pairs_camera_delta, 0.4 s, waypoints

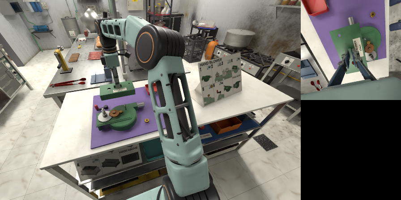R -188 -93 683, 0 75 66, 30 63 -71, 11. Base. Camera 589, 0 -75 -66

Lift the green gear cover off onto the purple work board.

position x=+9 y=+3 z=+82 rotation rx=+0.5 ry=+0.0 rz=+0.1 grip=-11 | base forward=+0 left=+0 turn_left=+0.0
